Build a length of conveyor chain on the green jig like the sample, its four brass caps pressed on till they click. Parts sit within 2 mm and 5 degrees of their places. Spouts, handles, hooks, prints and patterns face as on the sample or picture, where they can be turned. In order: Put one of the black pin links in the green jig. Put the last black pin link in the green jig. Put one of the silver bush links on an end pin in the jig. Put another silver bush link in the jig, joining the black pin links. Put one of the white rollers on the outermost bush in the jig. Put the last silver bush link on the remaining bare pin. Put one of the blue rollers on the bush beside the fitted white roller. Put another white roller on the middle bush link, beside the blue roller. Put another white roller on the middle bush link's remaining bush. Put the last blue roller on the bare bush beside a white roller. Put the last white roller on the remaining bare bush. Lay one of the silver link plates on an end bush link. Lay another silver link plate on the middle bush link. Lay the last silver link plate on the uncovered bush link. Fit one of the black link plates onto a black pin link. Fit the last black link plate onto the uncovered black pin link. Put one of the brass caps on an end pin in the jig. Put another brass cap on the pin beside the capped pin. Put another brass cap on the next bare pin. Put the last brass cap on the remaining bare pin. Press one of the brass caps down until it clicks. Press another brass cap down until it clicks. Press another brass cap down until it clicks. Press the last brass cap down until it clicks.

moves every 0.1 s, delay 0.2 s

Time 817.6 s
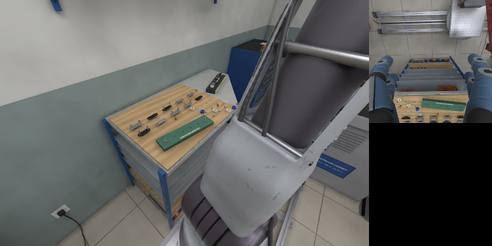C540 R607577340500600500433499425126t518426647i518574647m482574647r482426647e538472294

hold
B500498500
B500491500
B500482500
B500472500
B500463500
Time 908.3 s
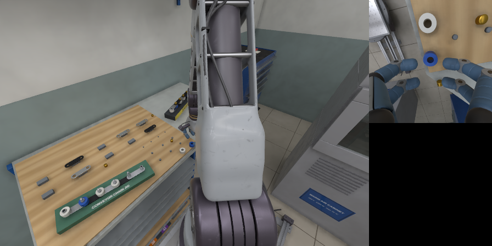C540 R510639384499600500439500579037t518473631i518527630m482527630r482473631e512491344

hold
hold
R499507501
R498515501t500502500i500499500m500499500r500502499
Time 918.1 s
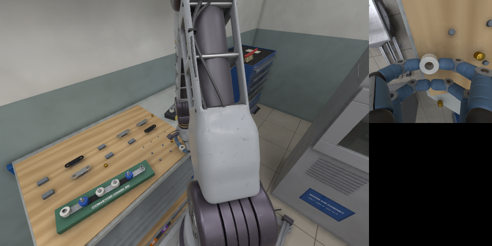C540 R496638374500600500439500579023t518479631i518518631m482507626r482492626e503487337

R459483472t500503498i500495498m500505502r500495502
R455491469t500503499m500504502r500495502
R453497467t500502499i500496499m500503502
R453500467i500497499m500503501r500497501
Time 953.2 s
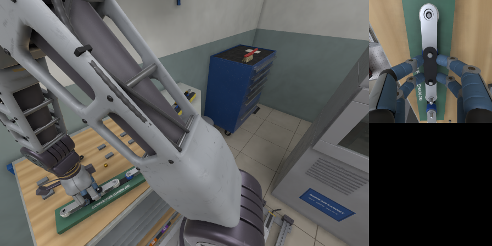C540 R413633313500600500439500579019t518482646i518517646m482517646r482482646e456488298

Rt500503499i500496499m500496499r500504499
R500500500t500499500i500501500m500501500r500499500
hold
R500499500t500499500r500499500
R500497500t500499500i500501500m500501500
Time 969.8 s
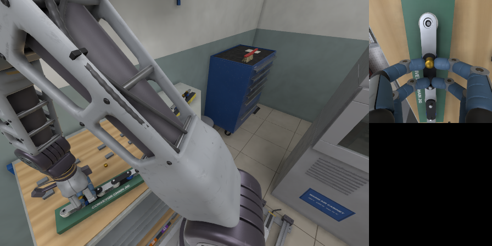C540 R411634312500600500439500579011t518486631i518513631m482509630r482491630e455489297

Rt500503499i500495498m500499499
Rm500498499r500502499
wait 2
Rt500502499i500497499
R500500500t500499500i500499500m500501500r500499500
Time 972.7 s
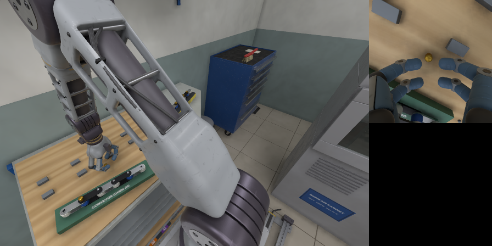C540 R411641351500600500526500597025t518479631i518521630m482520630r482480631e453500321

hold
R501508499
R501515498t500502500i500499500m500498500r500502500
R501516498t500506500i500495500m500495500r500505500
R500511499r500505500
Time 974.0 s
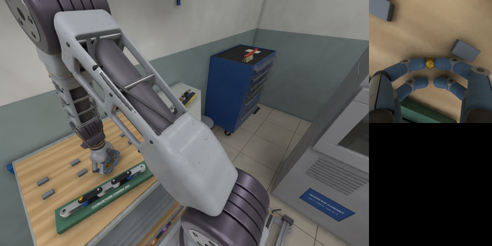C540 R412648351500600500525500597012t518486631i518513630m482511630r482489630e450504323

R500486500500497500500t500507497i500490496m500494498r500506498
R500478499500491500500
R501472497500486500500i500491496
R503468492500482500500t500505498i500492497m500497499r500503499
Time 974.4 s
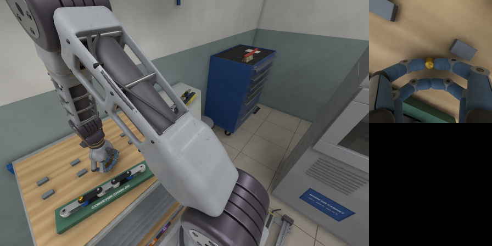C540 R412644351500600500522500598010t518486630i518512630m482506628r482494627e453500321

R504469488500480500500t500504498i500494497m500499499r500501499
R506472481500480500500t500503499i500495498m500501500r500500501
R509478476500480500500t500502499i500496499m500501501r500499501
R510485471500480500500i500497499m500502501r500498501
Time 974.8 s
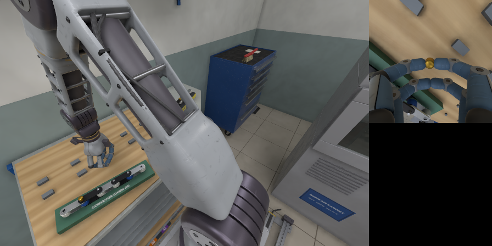C540 R413632348500600500499500600010t518486630i518512630m482506628r482494628e458493316

R511492468500480500500t500502499i500498499
R512498466500480500500r500498501
R512502466500480499500t500501500m500501501
R511506468500481499500m500501501
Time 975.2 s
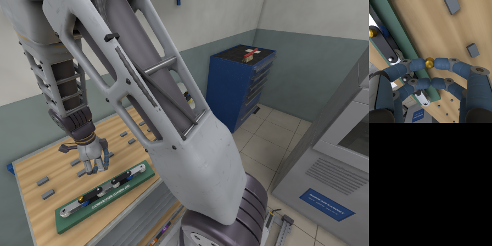C540 R417625336499600500470500595011t518486631i518513631m482508629r482492629e464486308

R509508473500483500500
R506511483499488500500t500502499
R503512491499493500500
R502508497
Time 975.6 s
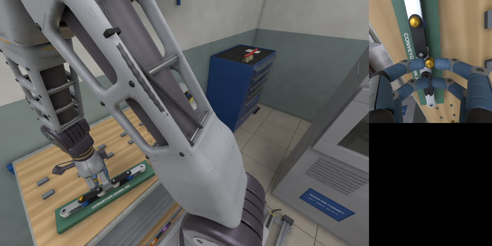C540 R422628322500600501443499582012t518485631i518513631m482509630r482491630e464484301

R500502499500499500500
hold
Ri500497498m500500499
hold
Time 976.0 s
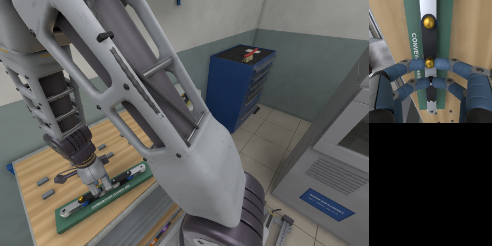C540 R422631320500600500439500579011t518486631i518513631m482509630r482491630e463485301

R500502500
R500504500t500503498m500499499r500501499
R500506500i500496498
R500506500t500504498i500495498m500498500r500502499
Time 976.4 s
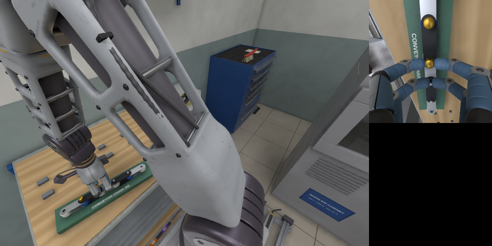C540 R422631320500600500439500579011t518486631i518513630m482509629r482491630e462485302

R500505500t500504498i500494498m500497500r500503499
R500503500
R500503500r500501500
R500503500t500503499i500496498m500501500
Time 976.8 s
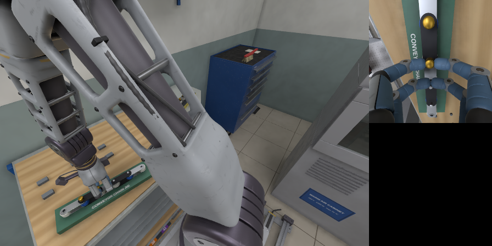C540 R422633320500600500439500579010t518486631i518513630m482508629r482493629e461487302

R500502500t500502499r500499500
hold
Ri500497499m500501501r500498501
Rt500502500
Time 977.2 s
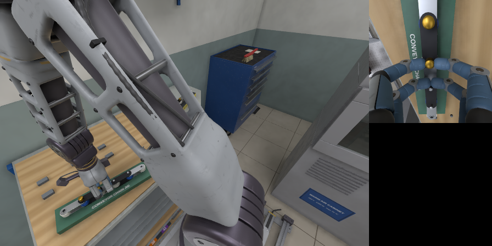C540 R422634320500600500439500579011t518486631i518513631m482508630r482492629e460487303

Rt500501500i500498500
Ri500499500m500500499r500501500
R500500500t500500499i500500499m500500499r500501499
Rt500499499i500501499r500500499
Rt500499500i500501500m500501500r500499500
R500499500t500498500i500501500m500502500r500498500
R500497501t500496500i500503500m500504500r500496500
R502492503t500494500i500506500m500509501r500491501
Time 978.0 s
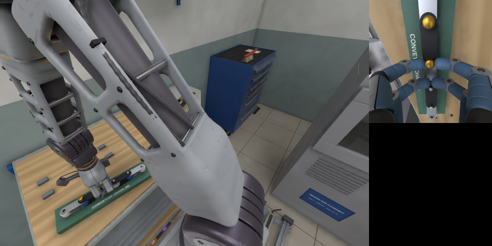C540 R422634320500600500439500579014t518485631i518514631m482509629r482491629e460487303

R506487508t500501500i500501500m500504501r500496501
R517487520500501500500t500499500i500503500m500506501r500494501
R528490533500502500500t500499500i500503500m500505501r500494501
R534493540500502500500i500503500
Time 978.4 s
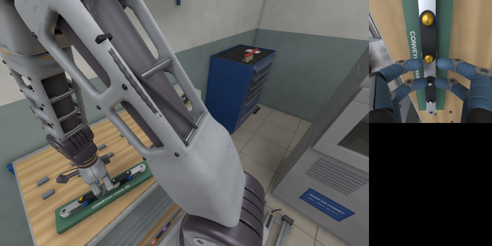C540 R423631322500600500439500579022t518480631i518518631m482515630r482485630e463485303

R536496542500502500500m500503500
R537499544
R537500544501502500500
R537500544501502499500
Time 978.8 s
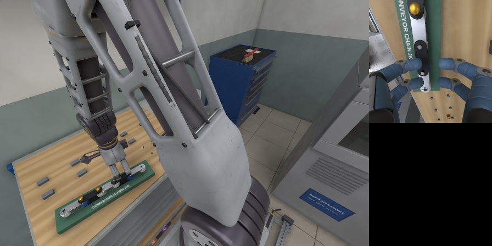C540 R437628337499600499442500581025t518480631i518520631m482520631r482480631e473482310

R537500544501502499500
R537500544501502499500
R537500543500502499500
R537501543500502499500
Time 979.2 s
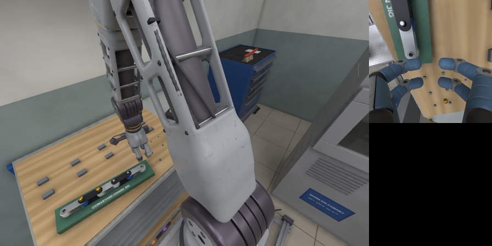C540 R453628356499600500444500583025t518479631i518521631m482520630r482480631e481483320

R536503543501502500500
R536506543501503500500
R535511542
R531519537500502499500
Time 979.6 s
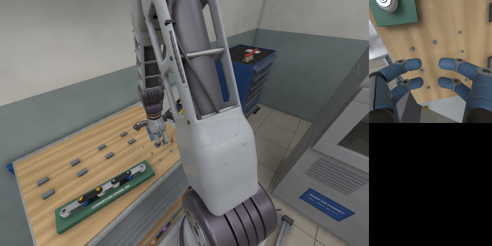C540 R470628376499600500447500585025t518479631i518521631m482520630r482479631e492486333

R526525530
R516526519501502499500
R508522509
R502512502
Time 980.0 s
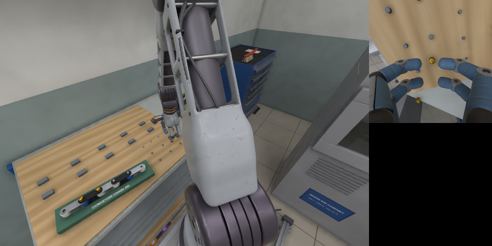C540 R482635390500600499449501586025t518479631i518521631m482520630r482479631e496493343

R500504500
hold
R500500500
R500501500
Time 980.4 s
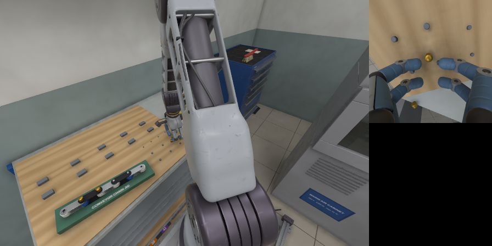C540 R484641392500600500450500587025t518479631i518521631m482520630r482479631e495497348

R501508500
R501514499t500503500i500498500m500498500r500502500
R501515499t500507500i500495500m500495500r500505500
R500512499t500506500r500505500
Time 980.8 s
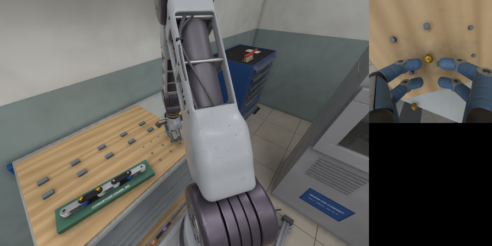C540 R484644392500600500450500587025t518479631i518521631m482520630r482480631e495497349

R500507501i500495500m500495500r500505500
Rt500502500i500495500m500495500r500505500
Rt500502500
Rt500498499i500499499m500499499r500501499
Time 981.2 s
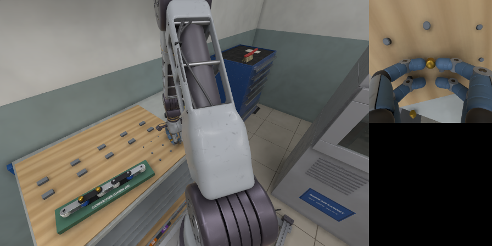C540 R484648392500600500450500587013t518486631i518515631m482514631r482485631e494501352

R500501500500500501500t500501498i500496497m500497498r500503498
Rt500504497i500492495m500494496r500506496
Rt500506497i500491495m500492496r500508496
R500499499r500507496
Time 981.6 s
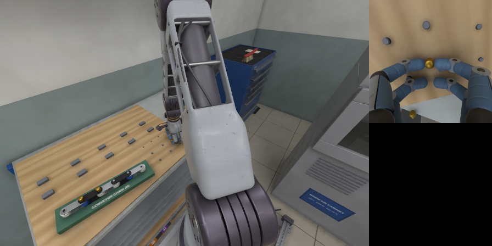C540 R484648392500600500450500587012t518485630i518513630m482511629r482488630e495501352

R500492499t500507497i500491496m500495498r500506498
R499484499t500505498i500493498m500499500r500502500
R496472496500499500500t500503500i500496500m500501502r500499502
R491464491500498500500t500502499i500496499m500502502
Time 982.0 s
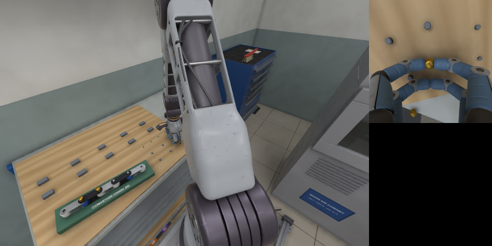C540 R484646392500600500450500587010t518487630i518512630m482506627r482493627e495500351

R485463481500498500500t500502499r500498501
R478469473500498500500m500502501
R472476466500498500500i500496498
R469484461499498500500
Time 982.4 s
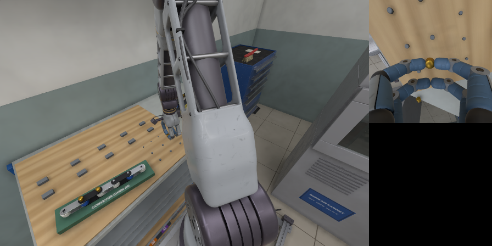C540 R479632386500600500448499585011t518486631i518513631m482508629r482492629e495491340

R468491458499498500500t500502499
R467496458499498500500
R466499458500498500500
R466499458500497500500
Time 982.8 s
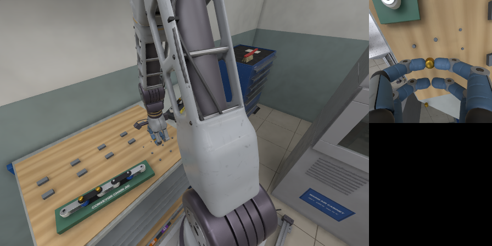C540 R466625369500600500445500584011t518486631i518513631m482509629r482491629e490483327

R466500458
R466500458499498501500
R467501457499498501500
R467503457499498501500
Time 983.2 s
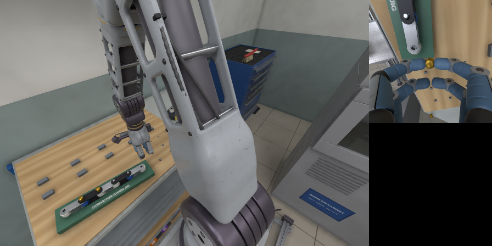C540 R451625352501600501443500582011t518486631i518513631m482509629r482491629e483481317

R468506459499498501500m500499500
R471508463499498500500t500503499
R479510474500498500500i500495497m500499499r500501499
R488512486t500503498
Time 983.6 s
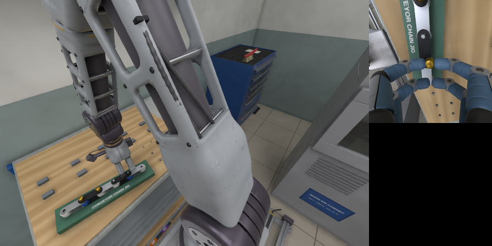C540 R436627332500600500440500580011t518486631i518513631m482509629r482491629e472482307

R496508495t500502499i500496498r500499500
R499503499i500497499m500501501
Rm500501501r500499501
hold
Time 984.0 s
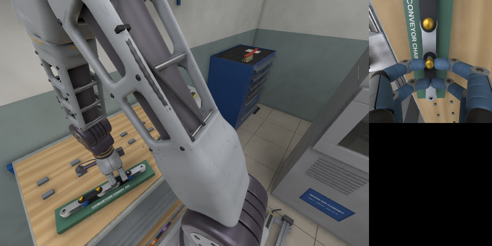C540 R433631328500600501439500579011t518486631i518513630m482508628r482491628e468483306

hold
R500502500
R501504500499500500500
R501506500
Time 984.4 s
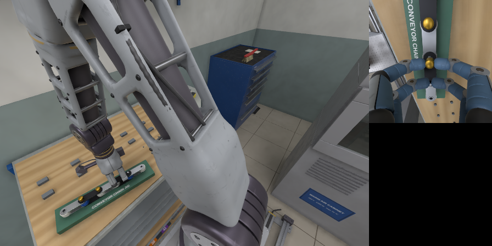C540 R433631328500600500439500579011t518486631i518513631m482509629r482491629e468483307

R500506500
R499505500
R500503500
R500503500
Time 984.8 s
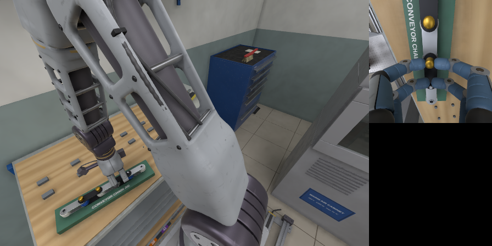C540 R433633328500600499439501579011t518486631i518513631m482509629r482491629e467485308

R500503500
hold
hold
Ri500497499
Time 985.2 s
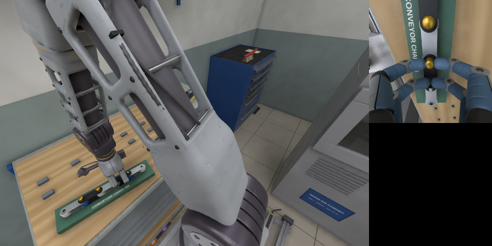C540 R433634328500600499439500579011t518486631i518513631m482509629r482491629e465486308

Rt500501500i500499500
R500500500t500499500i500501500
Rm500501500r500499500
R500500500t500499500i500501500m500502500r500498500
R501498501t500499500i500501500
R503492503t500496500i500503500m500504500r500496500
R508487507500499501500t500499500i500501500m500502500r500498500
R521486517499499502500t500497500i500504500m500506501r500494501
R534490528498498502500t500497500i500505500m500508501r500493501
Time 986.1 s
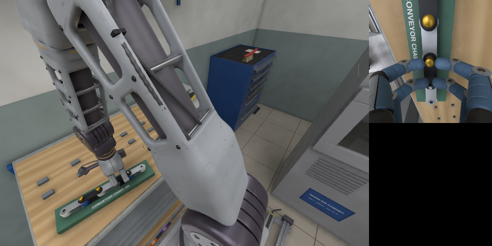C540 R434633329500600499439501579015t518484631i518515631m482511629r482489629e467485308

R542494535497498502500i500504500
R544496536497498502500r500496501
R545498536497498502500
R545500537498498502500
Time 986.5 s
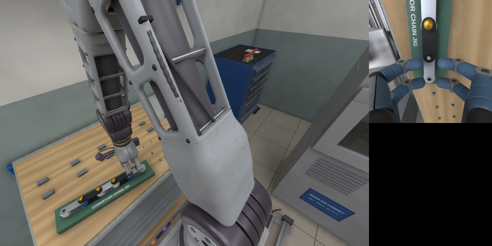C540 R446628339497600496437501578024t518480631i518520631m482518630r482482630e478481313

R545501537498498503500m500501500r500499500
R545500536498497503500
R544500537498497502500
R544500537498497502500
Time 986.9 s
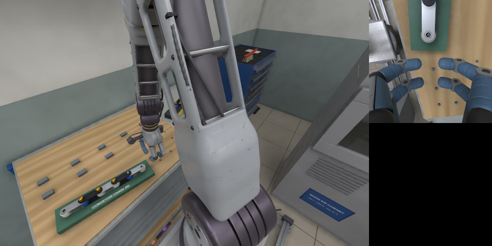C540 R465628354492599492435501576025t518479631i518520631m482520630r482480631e490481323

R545501537497498502500
R545501537497498502500
R544503536498498502500
R544504536498498502500
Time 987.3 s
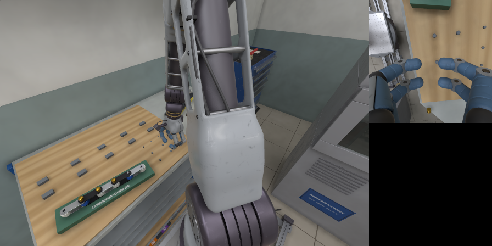C540 R484628370488598488432501573025t518479631i518520631m482521630r482480631e502484333

R543509536498498502500
R541515534498498503500
R535523528498498503500
R527529522498498502500
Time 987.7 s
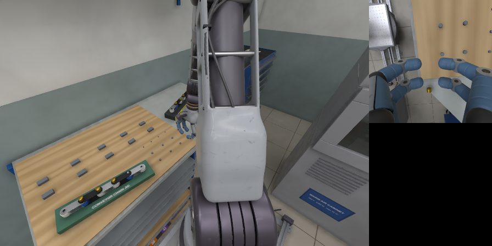C540 R505630387484597483430501571025t518479631i518520631m482521630r482480631e516493346

R516529513499498501500
R507524506499499501500
R502513502
hold
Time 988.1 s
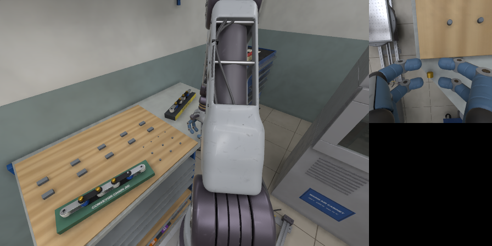C541 R514640394481596480428500569025t518479631i518520631m482521630r482480631e522502355

hold
hold
R499506499501499500500
R498512499t500502500i500498500m500499500r500502500
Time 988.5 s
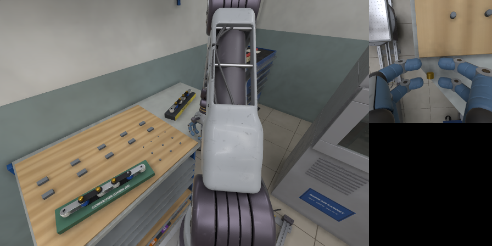C540 R515644395481596479428500569025t518479631i518520631m482521630r482480631e522504358

R498513499500499499500t500506500i500495500m500495500r500505500
R499510500i500495500r500505500
R500506500i500495500m500495500r500505500
Rt500503500i500495500m500495500r500505500
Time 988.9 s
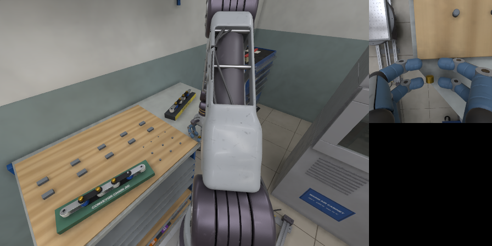C540 R515647395481596480427500568021t518481631i518519631m482519630r482481631e522507360

hold
Rt500498499i500499499m500500501r500501499
Rt500500499i500497498m500498499r500504498
Rt500502498i500494496m500495497r500507496
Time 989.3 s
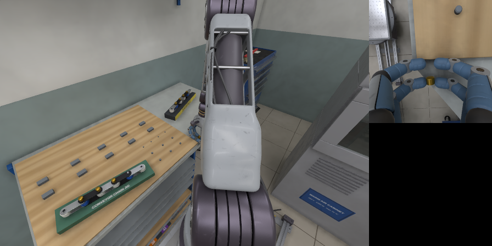C540 R515649395482596480427500568010t518486631i518512631m482514630r482486631e522507360

Rt500503498m500494497
Rt500504498i500495497m500493497r500508496
Ri500497499r500508497
R499498500
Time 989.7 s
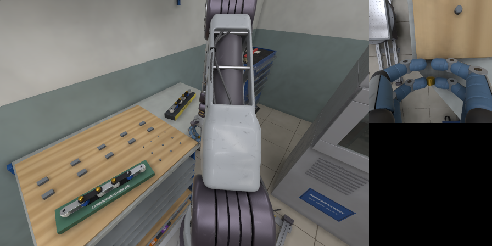C540 R515649395482596480427500568004t518487629i518508628m482514629r482487630e522507360

R499495501
R496490501t500498503i500507504m500499502r500501501
R494486502i500507504m500498502
R495490501
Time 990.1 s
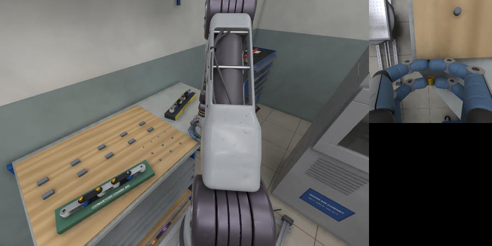C540 R514648395482596480427500568000t518490628i518505627m482514629r482487630e521506359

R499496501r500502499
Rm500496499
Rm500496498r500503498
hold
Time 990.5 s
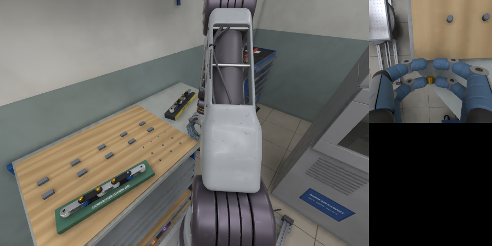C540 R513644395482596480427500568008t518488631i518512631m482514632r482486632e520505358

R499497500499500501500r500504498
R498489499498500502500m500496498r500504498
R491483497496501504500m500496497
R478481492493501508500m500495497r500505497
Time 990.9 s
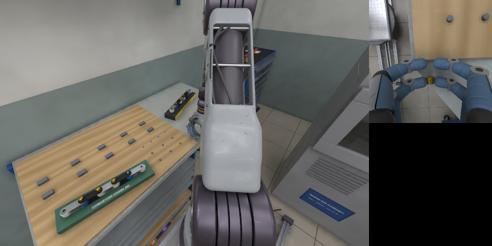C540 R513644395481596479427500568008t518488631i518512631m482513632r482486632e520504358

R466484487491501511500
R460489484490502511500
R457494483489502512500r500505497
R456497483489502512500r500506497
